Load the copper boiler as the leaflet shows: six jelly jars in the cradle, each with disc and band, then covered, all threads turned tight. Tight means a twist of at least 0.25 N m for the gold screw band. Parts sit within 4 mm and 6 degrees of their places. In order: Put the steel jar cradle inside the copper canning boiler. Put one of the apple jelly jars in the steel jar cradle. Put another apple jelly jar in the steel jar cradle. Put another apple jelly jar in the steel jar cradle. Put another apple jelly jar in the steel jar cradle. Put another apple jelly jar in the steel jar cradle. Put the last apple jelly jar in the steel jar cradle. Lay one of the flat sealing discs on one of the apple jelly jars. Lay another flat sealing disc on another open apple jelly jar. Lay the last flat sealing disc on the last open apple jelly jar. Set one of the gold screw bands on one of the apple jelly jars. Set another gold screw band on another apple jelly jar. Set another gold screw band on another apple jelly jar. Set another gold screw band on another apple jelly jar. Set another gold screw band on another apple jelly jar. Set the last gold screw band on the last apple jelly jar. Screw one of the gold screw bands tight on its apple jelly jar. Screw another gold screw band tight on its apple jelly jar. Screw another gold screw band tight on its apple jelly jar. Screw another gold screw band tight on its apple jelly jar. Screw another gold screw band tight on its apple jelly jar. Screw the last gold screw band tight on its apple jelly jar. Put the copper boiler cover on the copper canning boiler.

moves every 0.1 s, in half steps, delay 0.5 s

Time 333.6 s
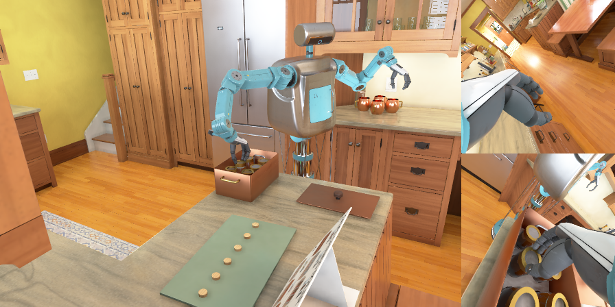C521 R504651629501600500580499561035t515521624i524571625m506571625e500565667 L747602769500600500425500566044t515482624i524424625m506424626e706604831

R498516498502616502500t502508499i499497500
R498516498502614502500t502507499m500501501
R498516500502614502500t501506499i499498500
R498516500502616502500t501504499i499499500m500502500
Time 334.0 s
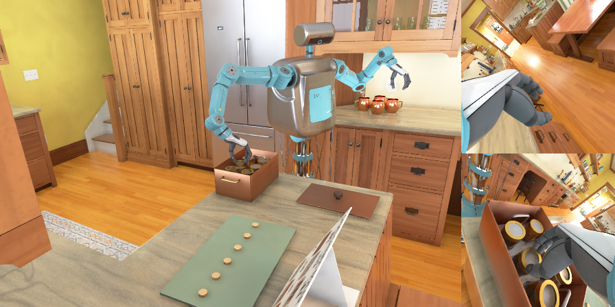C521 R505651629501600500599499488034t514522624i524571625m506571624e494558679 L747603769500600500425500566044t515482624i524424625m506424626e706604831

R496516500502616502500e487520534
R496516502502616500500t501504500e488536514
R498516502502616500500t501506500i499499501
R498514502504616500500t502509499i499497500m500499500
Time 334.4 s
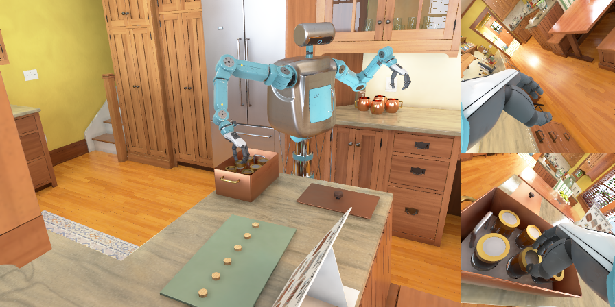C521 R505652629501600499559499419033t514522624i525572625m506568624e492550692 L747603769500600500425500566044t515482624i524424625m506424626e706604831

R498514502504616500500
R498516502504616500500t502507499i500498500m500500501
R500514504504614500500t501505499
R500514504504614500500t501504500i500499501m500502501
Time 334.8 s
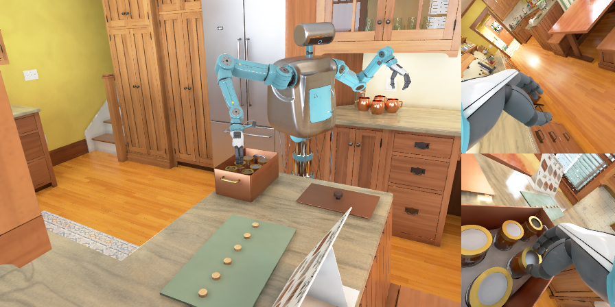C521 R505652628501600499481499402034t514521624i524571624m506569624e490552699 L747602769500600500425500566044t515482624i524424625m506424626e706604831

R500514504504616498500t501503500i500500501m500503501
R500514504504616498500t501502500e529536433
R502514502504614498500e529532441
R502504502504582498500t501501499
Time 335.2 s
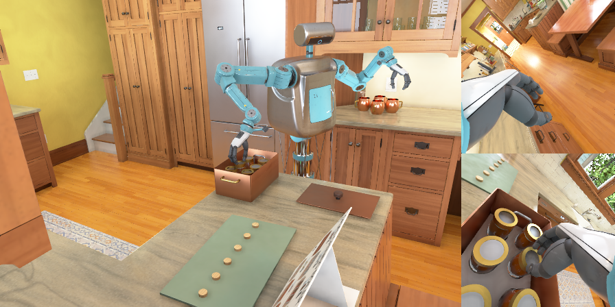C521 R504652628500600498415499447033t514522624i524571625m506568624e490562690 L747603769500600500425500566044t515482624i524424625m506424626e706604831

R502492502
R502488504502478498500t501500500i499500500m500502500
R502490504500426498500m500501500
R500496502500396500500
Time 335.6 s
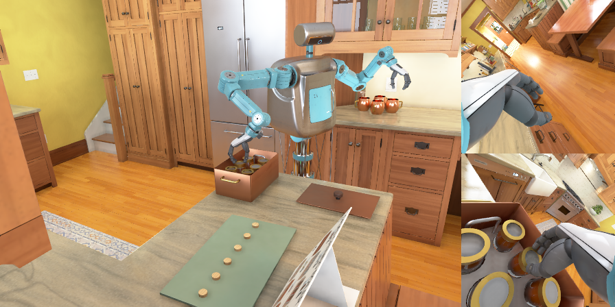C521 R504652629499600498404500526033t514522625i524571625m506569624e495569676 L747603769500600500425500566044t515482624i524424625m506424626e706604831

R500500500500388500500e471474565
R500502500500388500500
R500500502498388498500
R500498502498386498500
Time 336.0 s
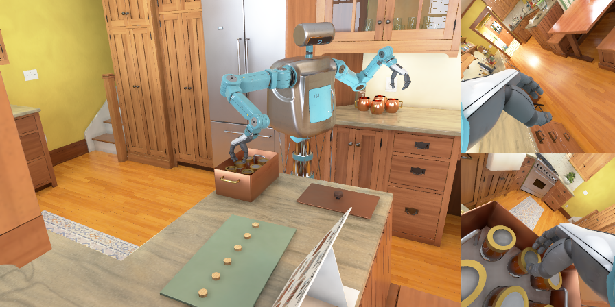C521 R504651629500600500415500552033t515523624i524571625m506571625e497571672 L746602768500600500425500566044t515482624i524424625m506424626e706604831

R502498502500386500500
R500500500500388500500
R498502500500388498500
R498500500498388498500
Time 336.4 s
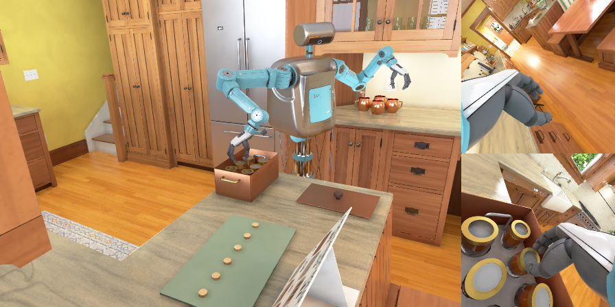C521 R504651629500600500403500477034t515522624i523572625m506572625e491566685 L746602768500600500425500566044t515482624i524424625m506424626e706604831

R498500500498388498500
R498500500500388498500
R498500498500388498500
R498500498500388498500
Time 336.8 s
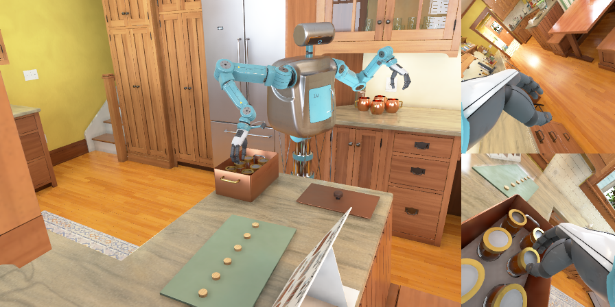C521 R505650629499600500451500413034t515522624i523572625m506572625e489555699 L746602768500600500425500566044t515482624i524424625m506424626e706604831

R500500498500388500500
R500500500502388500500
R500500500502388500500
R500502498502388500500
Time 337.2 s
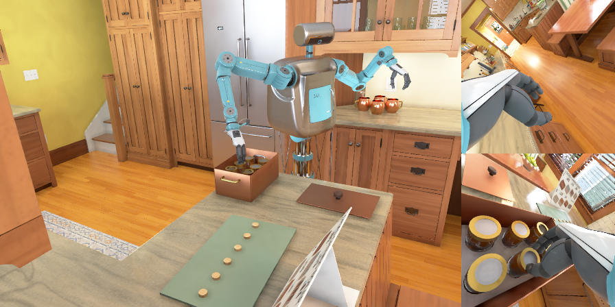C521 R505650629499600500530500405034t515522624i523572625m506572625e492547696 L746602768500600500425500566044t515482624i524424625m506424626e706604831

R502502498502390500500
R502502498502390500500
R502500498500390500500
R502512498500420500500
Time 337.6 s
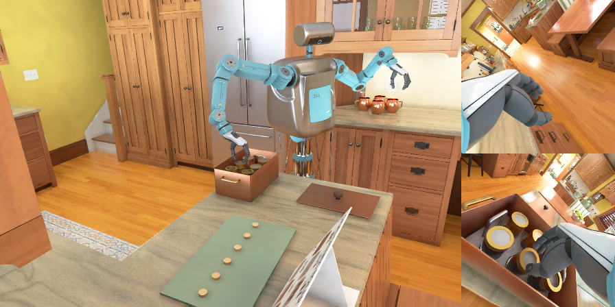C521 R504650629500600499594500467034t515522624i523572625m506572625e496553679 L746602768500600500425500566044t515482624i524424625m506424626e706604831

R502528498500464500500
R502526498
R502520500
hold
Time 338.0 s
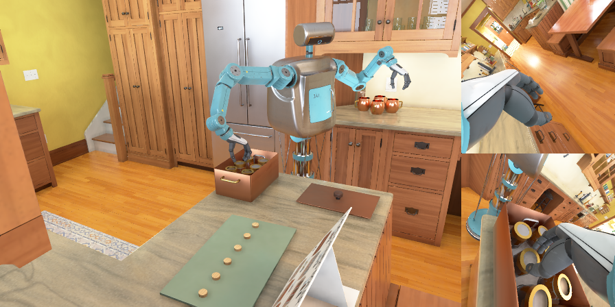C521 R504650629500600500593500537034t515522624i523572625m506572625e499560669 L746602768500600500425500566044t515482624i524424625m506424626e706604831

hold
hold
R500520498502546498500m501500501
R500520498502592498500
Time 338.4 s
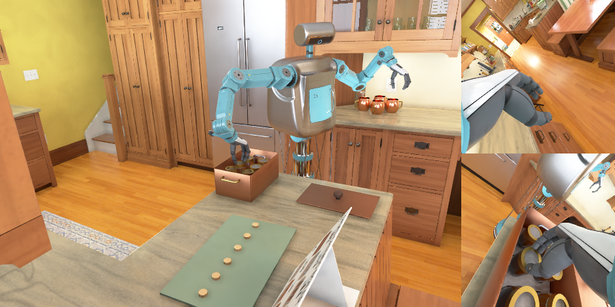C521 R504652629500600499574501567034t515522624i523572625m506571625e502564665 L747602769500600500425500566044t515482624i524424625m506424626e706604831

R500520498502614498500m500500502e479474536
R500520498502616498500e477468548
R500518498502616498500t501500501e477466554
R498518498502616498500
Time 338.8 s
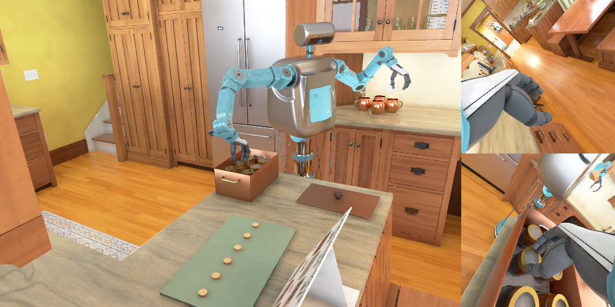C521 R504652629499600499574501567034t515522624i523572625m506571624e502564665 L747603769500600500425500566044t515482624i524424625m506424626e706604831

R498518498502616498500t501501501
R498518500502616496500
R498518500500618496500t501501500
R496518500500618498500t502501500m499502501
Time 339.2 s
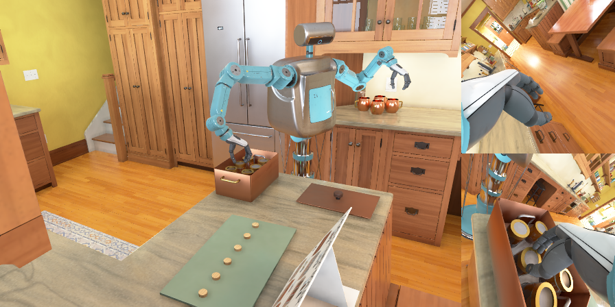C521 R505652629499600498600501502035t514522624i523572625m507571625e498557673 L747603769500600500425500566044t515482624i524424625m506424626e706604831

R498518502502616496500t502502500
R498518504502616496500e466586585
R500518504500616496500t502502500e475602558
R500518504500616498500m500502501
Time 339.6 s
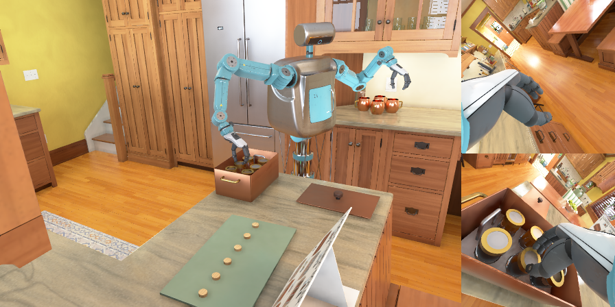C521 R505652629499600499570500429035t514522625i523572625m507570626e495548685 L747603769500600500425500566044t515482624i524424625m506424626e706604831

R500518502500618498500t503501500
R500518502500618498500m501501501
R502518502500616498500
R502518502500616500500e522550410 Le500500498
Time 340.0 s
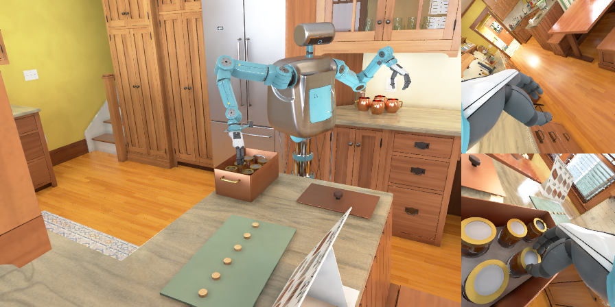C521 R504652628499600500496500400035t514522625i523572625m506571625e489555702 L747603769500600500425500566044t515482624i524424625m506424626e706604831

R502516502502616500500t503501500e528542411
R502516502502616500500e534520409
R502516500502616500500t503501500e536498413
R502512500500608500500e533488427
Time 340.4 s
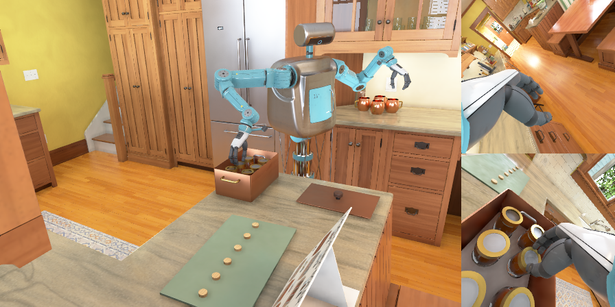C521 R504652629500600500418500443034t514522624i523572625m506572625e488573695 L747602769500600500425500566044t515482624i524424625m506424626e707604831

R502502500500570500500i500499500
R500490500500522500500t503500500
R500490502500464500500t500499500
R500494504500422500500t498499500m500499499
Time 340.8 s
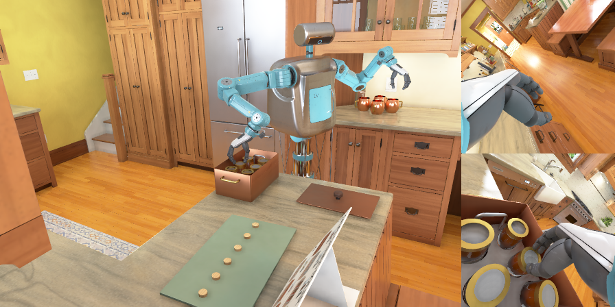C521 R504653629500600500401500512034t515523624i523572625m507572625e492578682 L747602769500600500425500566044t515482624i524424625m506424626e706604831

R502498504500400500500
R500500502500396500500e471484569
R500500500500394500500
R500500502500396500500
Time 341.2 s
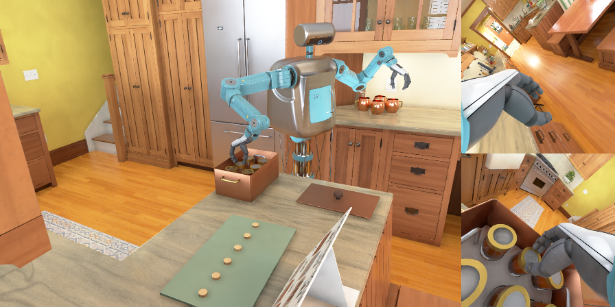C521 R504652628500600500418500557034t517523624i523571625m507573626e496576673 L746602768500600500425500566044t515482624i524424625m506424626e707604831

R500500502500396498500
R500500500500394498500e488460580
R500500500498394498500
R500500502498396498500
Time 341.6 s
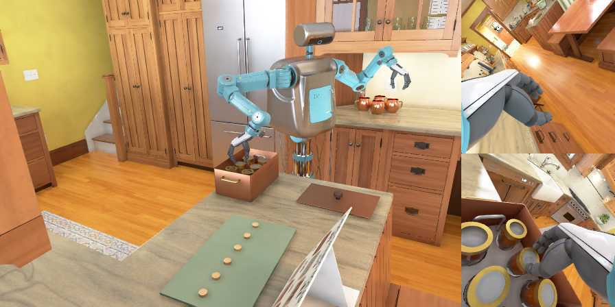C521 R504651629500600500400500496034t516523624i523571625m507572625e491573684 L747602768500600500425500566044t515482624i524424625m506424626e707604831

R498500502500396498500
R498500500500402498500
R498500498498438498500
R498500498498478498500
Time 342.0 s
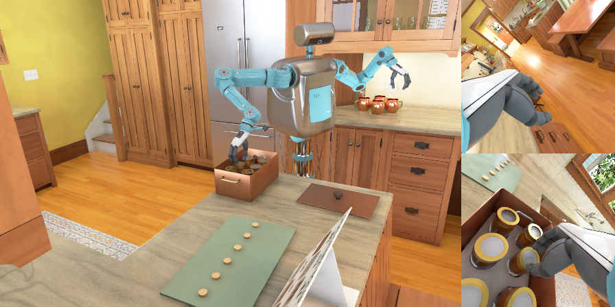C521 R504651629500600501431500427034t516523624i523571625m507572625e488566700 L746602768500600500425500566044t515482624i524424625m506424626e706604831

hold
hold
hold
hold
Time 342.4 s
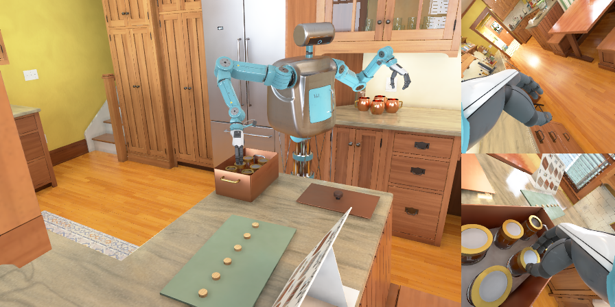C521 R505651629499600501499501400034t516523624i523571625m507572625e490552702 L746602768500600500425500566044t515482624i524424625m506424626e706604831

hold
R498502500
hold
hold
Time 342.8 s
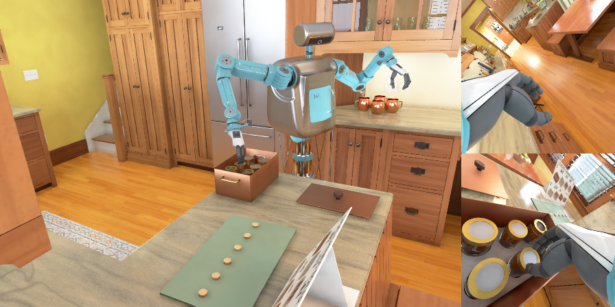C521 R504651629500600500509500400034t516523624i523571625m507572625e490550701 L746602768500600500425500566044t515482624i524424625m506424626e706604831

hold
R500516498
R500528498500506500500
R498524498500540500500
R498522502502578500500e481582544
R498522502502598500500i500502501e486590524
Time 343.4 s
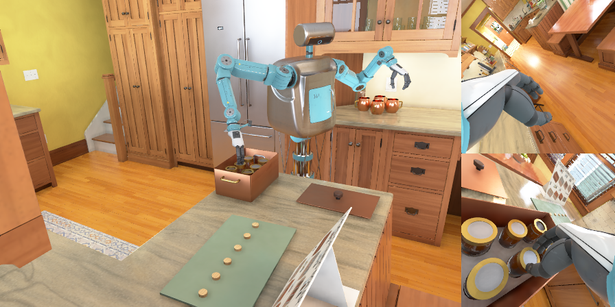C521 R504651629500600500509500400034t516523624i523571625m507572625e490551700 L746602768500600500425500566044t515482624i524424625m506424626e706604831

R496520502502604500500e494584488
R498520502502604500500t503501501i501502501e501572458
R498522502502600498500m499500501e507558438
R498524504502578500500e509540438
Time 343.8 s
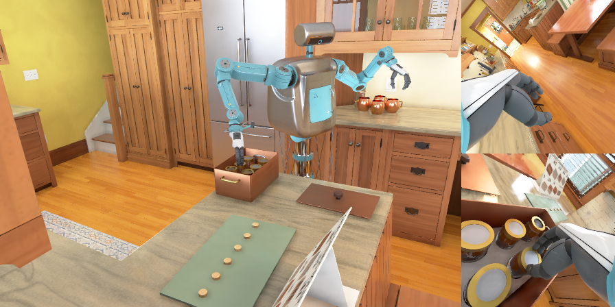C521 R504653628500600499490499400034t514521624i523570625m507572625e489556703 L747603769500600500425500566044t515482624i524424625m506424626e706604831

R498528504504556500500t504502500i500503501m499499501
R500532506504546498500t504502500i500504501
R500534508504546496500i500505501
R500534506504560496500t505503500
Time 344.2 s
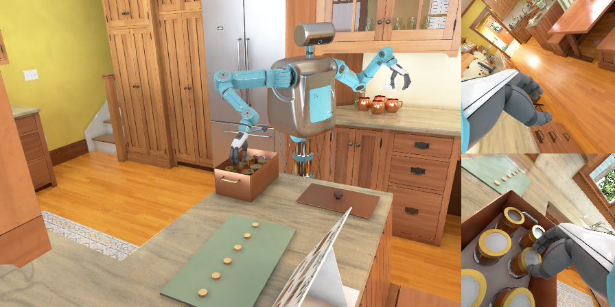C521 R504653628500600499427499432034t513521624i524570625m507572625e487571703 L747603769500600500425500566044t515482624i524424625m506424626e706604831

R500534504504574496500i500505501
R498534504504584494500m499498502e527504429
R498532504504584494500t506503500i500505501e529488429
R500526504504570494500i501506501m500497502
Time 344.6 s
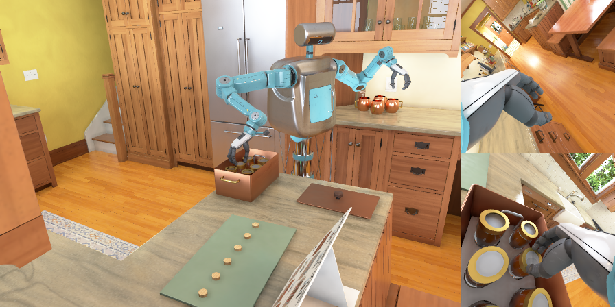C521 R504653628498600498406498467035t513521625i524569625m506572625e489577692 L747603769500600500425500566044t515482624i524424625m506424626e706604831

R500520504502554494500m500497502
R500512502500544494500e510492478
R500506502500540496500m499496501
R500506500498526496500t502502499i500504501m499496501
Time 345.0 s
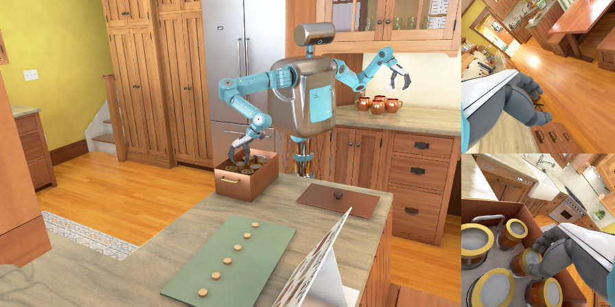C521 R504653628498600498402498518035t514522625i524570625m506573625e493579681 L747603769500600500425500566044t515482624i524424625m506424626e706604831

Rt501503499i499497500
R500506500498502498500t500503499
Rt498501499i500496499
Rt497499500
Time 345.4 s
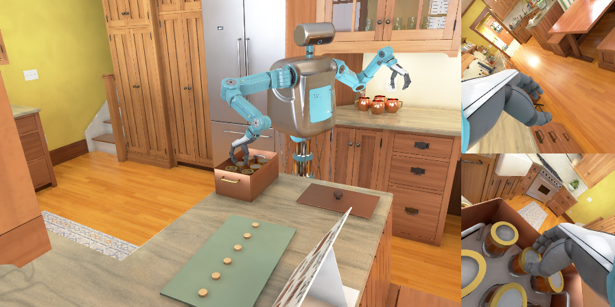C521 R504653629499600501415499553036t518522625i524574626m507572625e496577673 L747602769500600500425500566044t515482624i524424625m506424626e706604831

R502498498t497498501
R502484498m501499500
R490478482500492498500t499499500m501500499
R471484451500478500500m501502499
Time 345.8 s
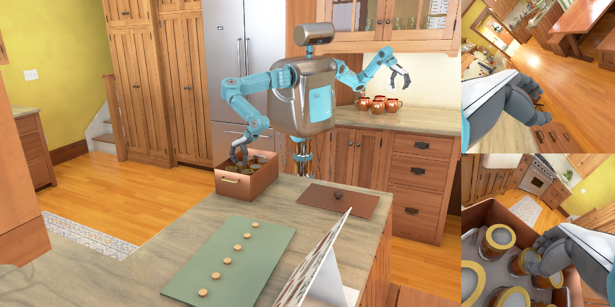C521 R504653629499600500419499559032t518524624i524572626m506570626e497576672 L746602769500600500425500566044t515482624i524424625m506424626e706604831

R455496427500466500500
R450500417498462500500m500502500
R461500433498446500500
R479500468498420500500e477500540
R494500494498402500500e461500569
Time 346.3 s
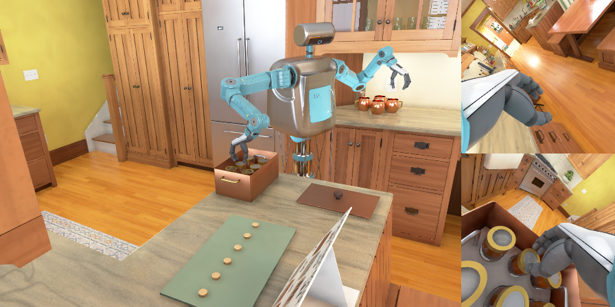C521 R504650627500600500418500557033t516522625i524571625m506569626e497576673 L746602768500600500425500566044t515482624i524424625m506424626e706604831

R500500502498396500500
R502500502498394500500
R502500500498394500500e470484585
R500500500500394500500
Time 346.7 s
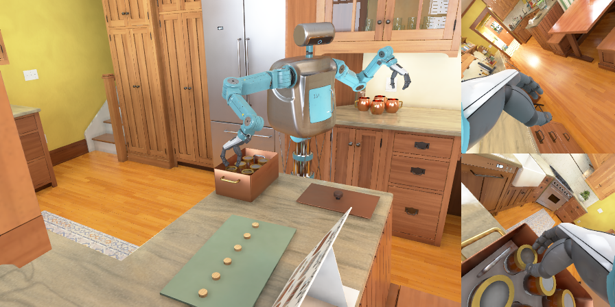C521 R495650612500600500405500531034t515522624i524571625m507571625e499575669 L746602768500600500425500566044t515482624i524424625m506424626e706604831

R500500502500394498500
R500500502498406498500
R500500502498428498500
R500500500498444498500e502468502
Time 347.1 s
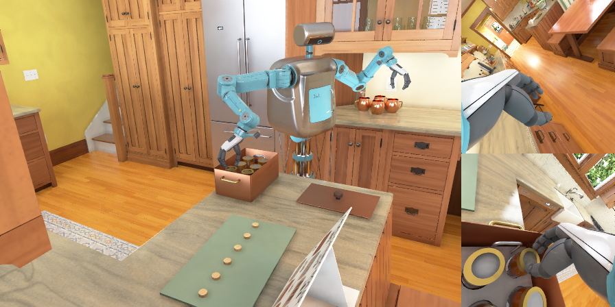C521 R494650611500600500408500460034t515522624i524571625m507571625e491573684 L746602768500600500425500566044t515482624i524424625m506424626e706604831

R502500500500450498500
R500500502500454500500
R498500500498460500500e508474480
R496498498498466500500
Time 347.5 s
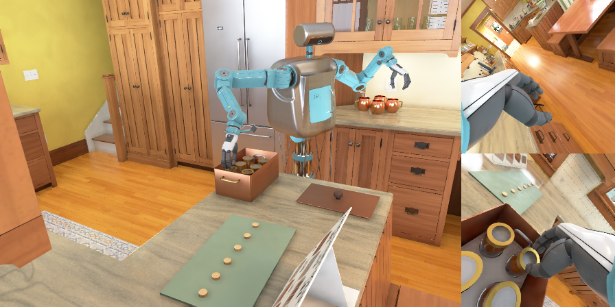C521 R494650612500600501459501409034t515522624i524571625m507571625e488567696 L746602768500600500425500566044t515482624i524424625m506424626e707604831

R498498498500468500500
R502500500500468500500
R502502500500468500500
R502502500500468500500
